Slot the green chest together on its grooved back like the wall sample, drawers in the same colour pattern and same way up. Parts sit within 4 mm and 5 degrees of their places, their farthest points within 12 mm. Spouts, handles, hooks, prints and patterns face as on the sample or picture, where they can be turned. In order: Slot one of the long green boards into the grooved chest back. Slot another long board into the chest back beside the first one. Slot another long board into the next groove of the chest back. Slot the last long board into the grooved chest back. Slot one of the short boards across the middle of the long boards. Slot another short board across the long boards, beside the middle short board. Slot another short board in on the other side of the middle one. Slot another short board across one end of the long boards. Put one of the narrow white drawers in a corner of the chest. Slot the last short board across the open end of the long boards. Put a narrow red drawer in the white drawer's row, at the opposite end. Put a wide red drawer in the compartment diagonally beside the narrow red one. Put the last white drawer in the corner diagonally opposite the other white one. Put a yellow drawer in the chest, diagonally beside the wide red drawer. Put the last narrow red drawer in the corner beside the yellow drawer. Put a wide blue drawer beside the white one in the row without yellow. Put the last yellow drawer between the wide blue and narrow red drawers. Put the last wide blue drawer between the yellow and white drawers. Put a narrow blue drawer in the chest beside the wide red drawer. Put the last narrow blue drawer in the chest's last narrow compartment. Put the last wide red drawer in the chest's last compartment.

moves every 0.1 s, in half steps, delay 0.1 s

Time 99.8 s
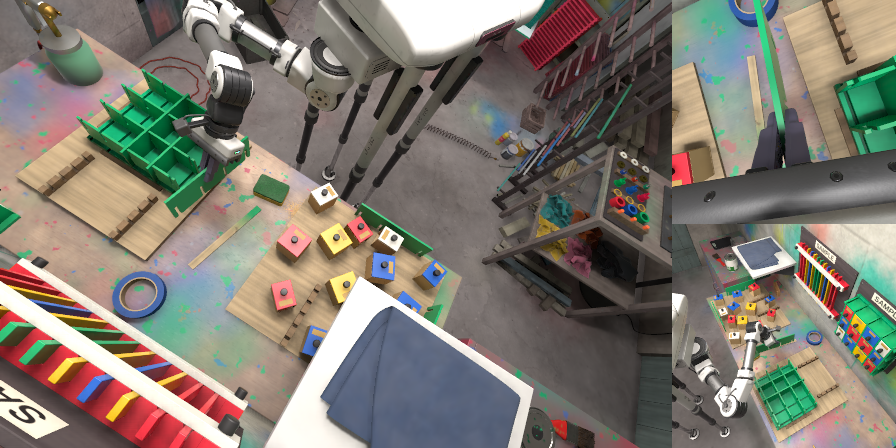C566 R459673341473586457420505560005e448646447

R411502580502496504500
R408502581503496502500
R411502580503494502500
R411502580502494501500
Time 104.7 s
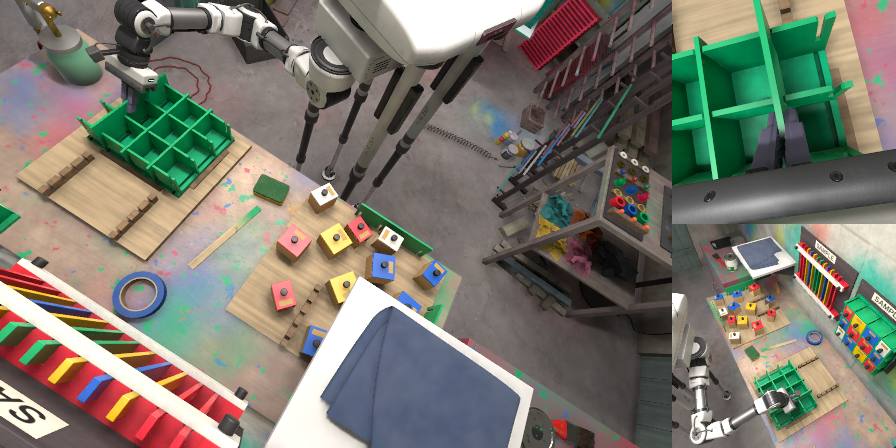C566 R401692394473585454414500550005e470680483

R502526497
hold
hold
R501508498
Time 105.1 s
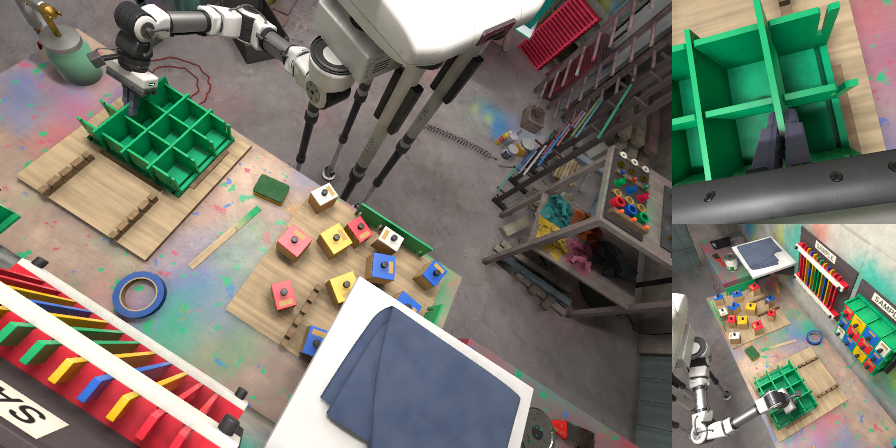C566 R401695394474586456414500550005e470680483

hold
hold
hold
hold
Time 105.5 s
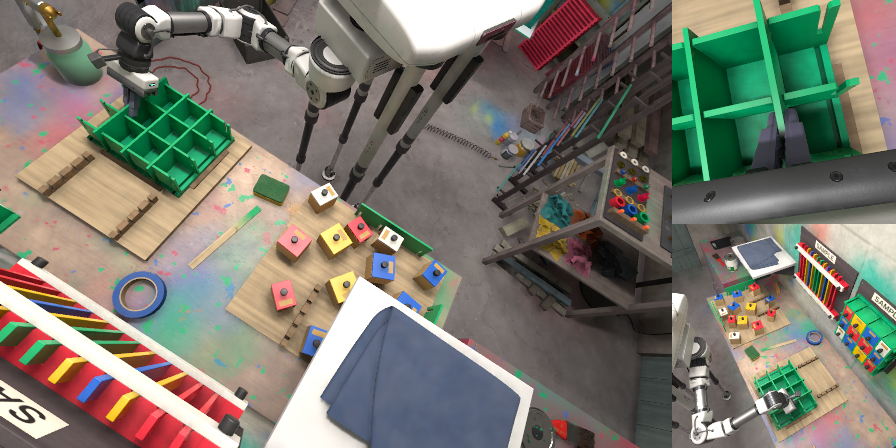C566 R401695394474586455414500550005e470681483

R501510498
R501516498
R501522498
R501526498e502522497
R501520498
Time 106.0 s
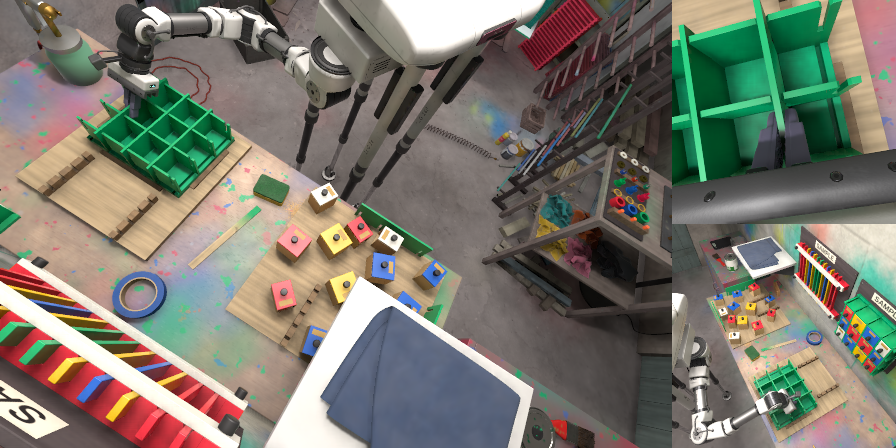C566 R401697394474586456414500550005e471681483

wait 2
R501514498
R501518498
R501526498
R501530498
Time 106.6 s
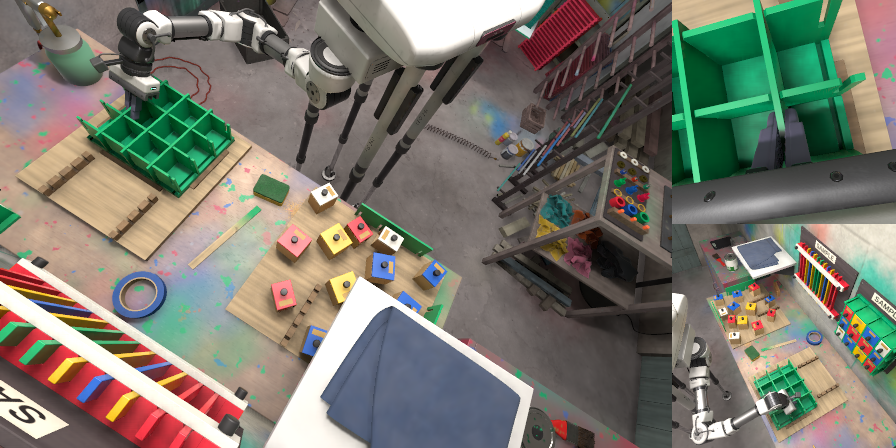C566 R401698394475586455414500550005e471683483

R501532498
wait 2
R501520498
R501512498500498500515
R501506498
